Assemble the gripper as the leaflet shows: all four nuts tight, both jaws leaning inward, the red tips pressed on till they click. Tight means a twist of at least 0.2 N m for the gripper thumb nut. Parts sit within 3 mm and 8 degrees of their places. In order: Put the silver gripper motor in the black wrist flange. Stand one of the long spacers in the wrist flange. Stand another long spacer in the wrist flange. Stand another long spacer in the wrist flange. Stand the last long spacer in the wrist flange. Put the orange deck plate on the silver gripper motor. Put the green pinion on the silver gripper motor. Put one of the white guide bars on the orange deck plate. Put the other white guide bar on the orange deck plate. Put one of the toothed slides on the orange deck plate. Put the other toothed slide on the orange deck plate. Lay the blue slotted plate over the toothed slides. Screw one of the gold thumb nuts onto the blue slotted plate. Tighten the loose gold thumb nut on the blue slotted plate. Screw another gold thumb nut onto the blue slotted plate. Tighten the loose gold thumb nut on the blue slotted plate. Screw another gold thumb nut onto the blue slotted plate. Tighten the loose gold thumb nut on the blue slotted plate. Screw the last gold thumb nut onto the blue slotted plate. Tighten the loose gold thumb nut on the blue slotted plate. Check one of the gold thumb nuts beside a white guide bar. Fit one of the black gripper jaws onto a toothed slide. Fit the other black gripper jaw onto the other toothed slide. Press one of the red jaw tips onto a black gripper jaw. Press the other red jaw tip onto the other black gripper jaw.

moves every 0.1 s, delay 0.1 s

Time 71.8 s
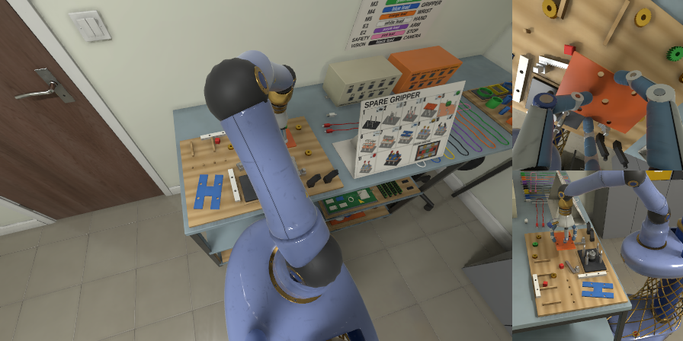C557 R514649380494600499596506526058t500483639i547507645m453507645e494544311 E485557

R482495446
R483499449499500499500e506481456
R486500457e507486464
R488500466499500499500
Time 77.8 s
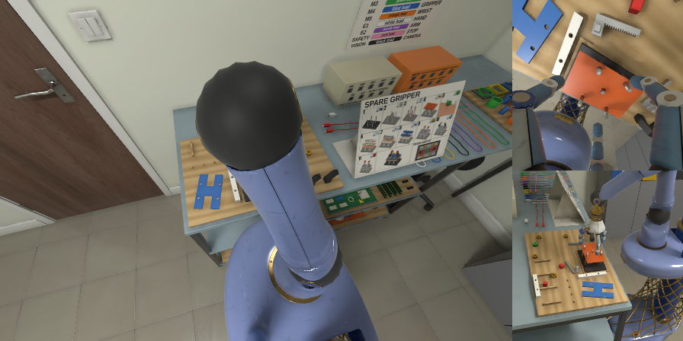C557 R506648350498600499596502528101t500440646i550529646m450529646e500533289 E485557

R510498529500496499500t500511500i489494500m511494500
R514499539500495500500t500507500i489494500m511494500
R518500547501494500500t500505500i489494500m511494500
R520500553501493500500t500505500i490494500m510494500e492522543
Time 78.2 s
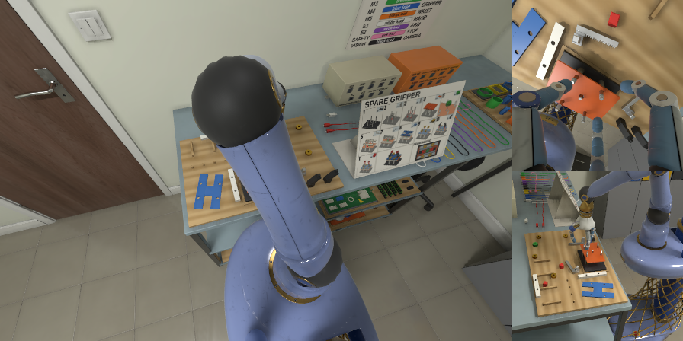C557 R512647367499600499594502535073t500451646i537521646m464521646e496539302 E485557

R520500553501493499500t500510500i490494500m510494500
R520501554501493499500t500512500i490494500m510494500
R520503555501493500500t500512500i496498500m504498500
R521509556501493500500t500511500i496498500m504498500
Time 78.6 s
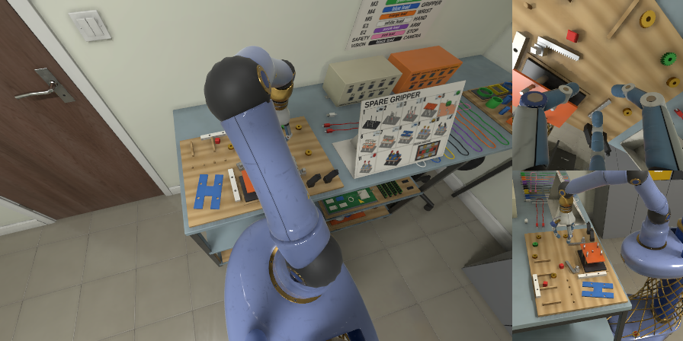C557 R520648390500600498589501545047t500464646i526515646m474515646e496551322 E485557

R520515555502493500500t500502500i496498499m504498499
R519520553502493500500t500511496i482490493m518490493
R519523550502493499500t500504500i499499500m501499500
R516522542502494500500
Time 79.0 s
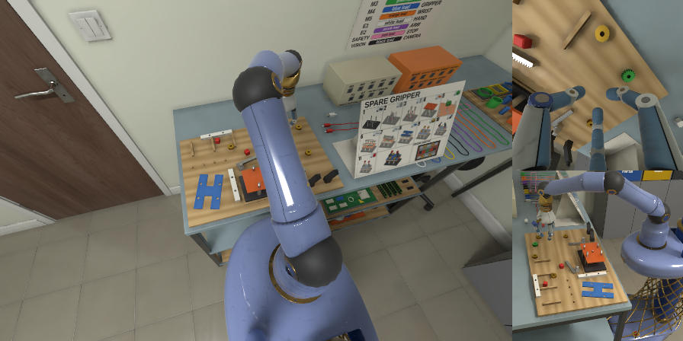C557 R529657414501600498584501554025t500475644i516509643m485509643e505568341 E485557

R512518533502496500500t500502500i499499500m501499500
R508510522502497500500t500500501i503502501m497502501
R504505513m497502501
R501502507
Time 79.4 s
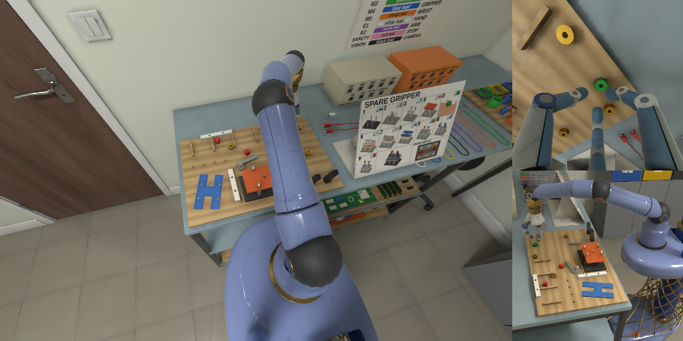C557 R533662424500600499581501558033t500474646i521512646m479512646e512579349 E485557

Ri502501501
R500500501
hold
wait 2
R500504500
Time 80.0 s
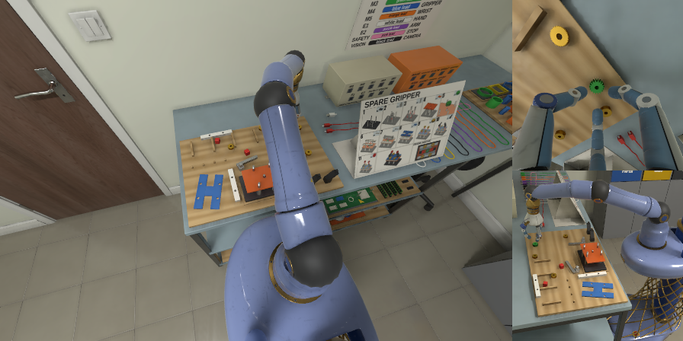C557 R533663425500600500581500558037t500474647i523513647m477513646e512579349 E485557

R500510500
R499514500500499500500
R499515500
R500515500
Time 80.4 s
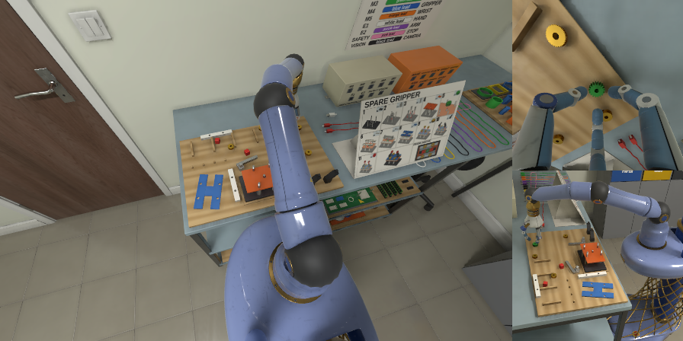C557 R532667425500600499581500559037t500474647i523513647m477513646e512582350 E485557

R501514500
R500510500
R499505500501500500500e496503500
R500502500
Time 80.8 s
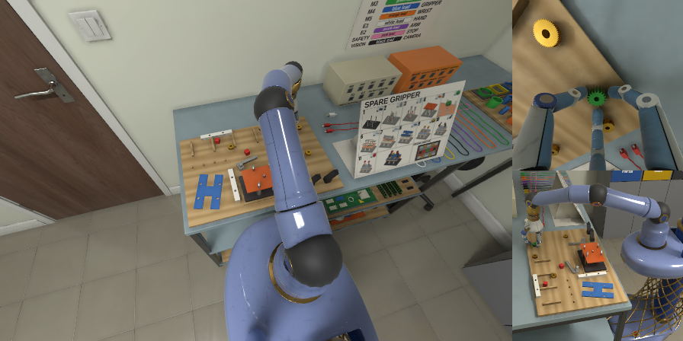C557 R532673425500600500581500559037t500474647i523513647m477513646e511584351 E485557

R500501500
hold
hold
Rt500503500i498499500m502499500
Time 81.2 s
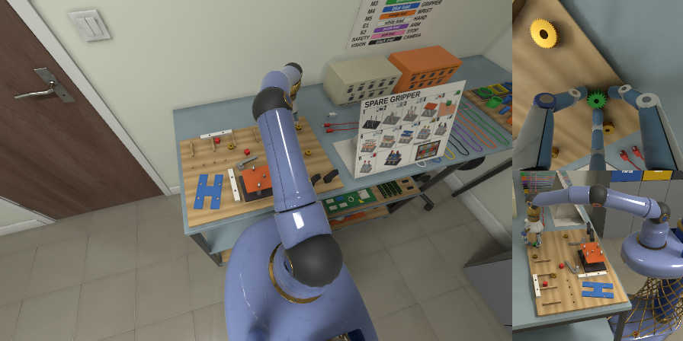C557 R532673425500600500581500559037t500474647i523513647m477513646e511584351 E485557

Rt500505500i496498500m504498500
Rt500505500i496498500
Rt500505500i496497500m504498500
Rt500505500i496497500m504498500
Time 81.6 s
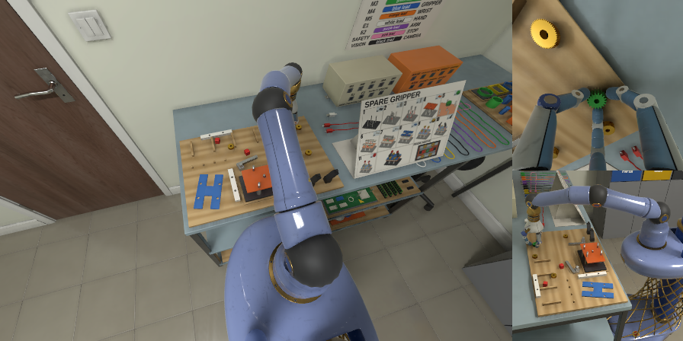C557 R532673425500600500581500559027t500480647i519511647m481511646e511584351 E485557

Rt500505500i496497500m504498500
Rt500501500i495498500m499500500
Rt500503498i496498498m503497498
Rt500507496i491495495m509494495
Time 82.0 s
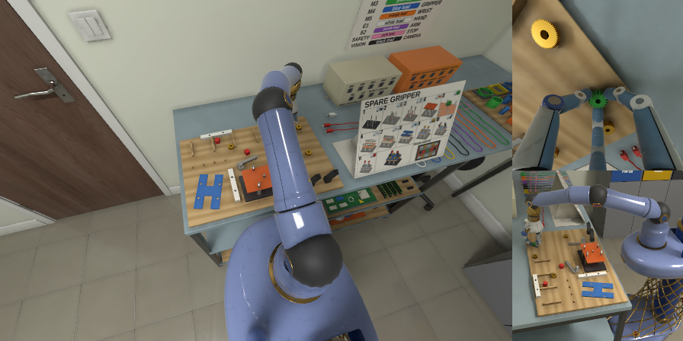C557 R532673425500600500581500559023t500482647i516509647m482510647e511584351 E485557

Rt500510495i489493493m513493494
R500499500t500508497i492495496m510495496
R500496500i491495496
R500491500
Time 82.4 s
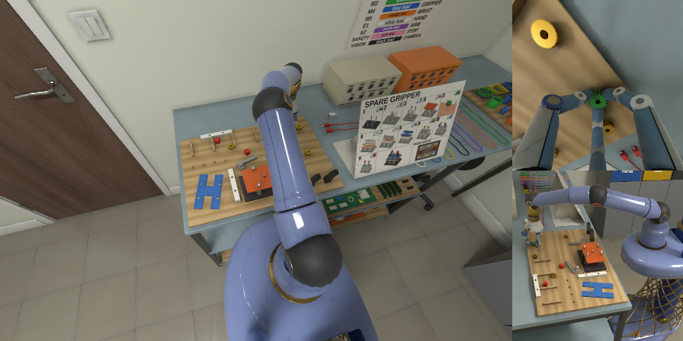C557 R532672425500600500581500559021t500483646i516509646m483510646e511584350 E485557

R500483498i490495495m510494495
R499476496
R496470489i490494495m511494495
R493466480500499500500t500508496
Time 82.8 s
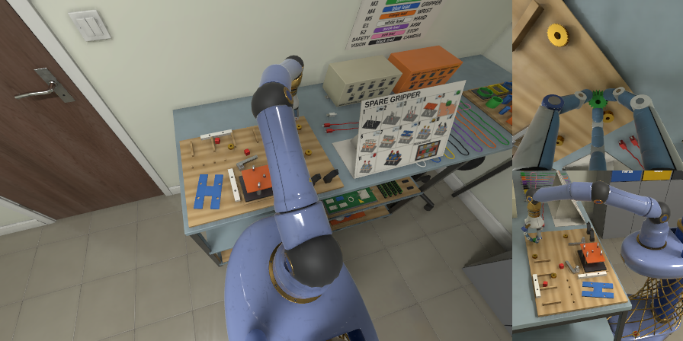C557 R532663423500600501581500559021t500483646i516509646m483510646e510577347 E485557

R490466468499498500500t500509496i489494494m512493494
R487470458499497500500t500510495i487493493m513492493e479459467
R484477449499496500500
R482485444499496500500
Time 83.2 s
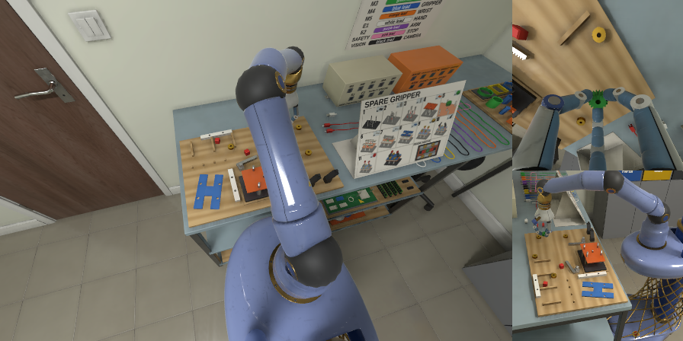C557 R526650406500600501578499562020t500483646i516509646m483510646e502558333 E485557

R481492442499496499500
R481498442499496499500
R481500441499496500500
R482500442498496500500
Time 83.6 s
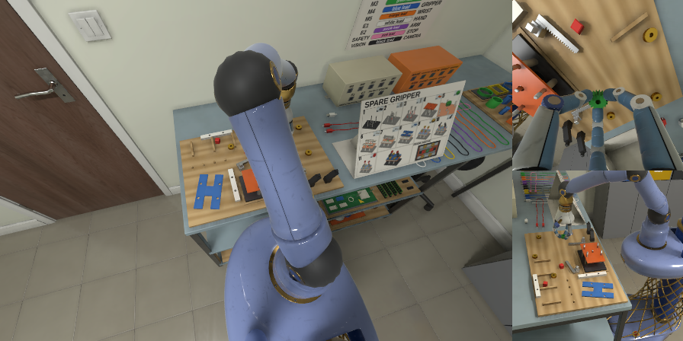C557 R518648380500600502574498567020t500483646i516509646m483510646e499542312 E485557

R482500444498496499500e503478457
R482501446499497499500e507480458
R485503453499497500500e510484466
R489505463
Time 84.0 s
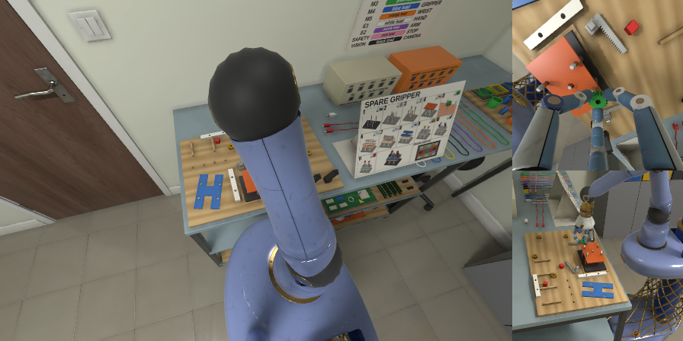C557 R511648357500600502571498571020t500483646i516509646m483510646e503533295 E485557

R492505476499498500500
R495504486
R498502493
R499501498499500500500
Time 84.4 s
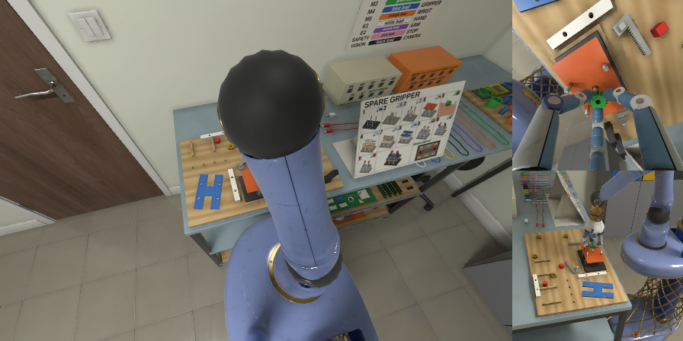C557 R509650350500600502569498572020t500483646i516509646m483510646e505531290 E485557

hold
R500500500
hold
hold
R499503500
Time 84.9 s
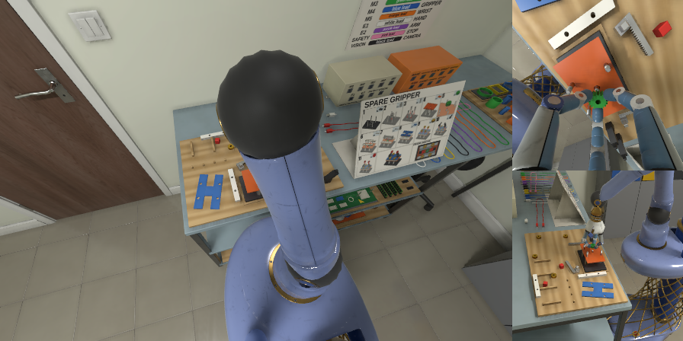C557 R509650350500600501569499572020t500483646i516509646m483510646e505531290 E485557

R498507499
R499509499
R500509499
R500508500
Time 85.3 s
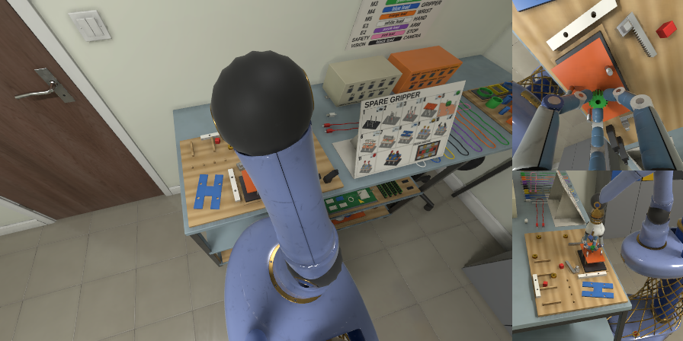C557 R508654349501600501569499572020t500483646i516509646m483510646e502533292 E485557

R500507500
R500506500
R500506500
R500505500
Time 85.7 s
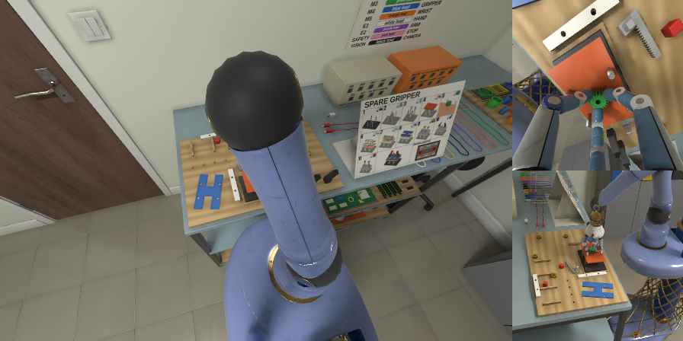C557 R508657349501600501569499572020t500483646i516509646m483510646e501534294 E485557

R500503500
R500502500
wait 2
Rt500505498i493497497m507496497
Rt500501500i499500500m501500500
Rt500499500i501500500m499500500
Rt500498500i501501500m499501500
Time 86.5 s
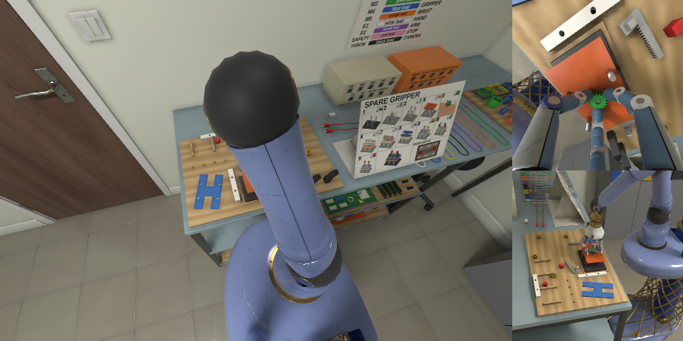C557 R508658349500600501570499572023t500482646i517510646m482511646e500534295 E485557

Rt500498500i502501500m498501500
Rt500497500i502501500m498501500
Ri502501500m498501500
Ri502501500m498501500
R500498500t500498500m498501500
R500495500i502501500
R500489500t500498500
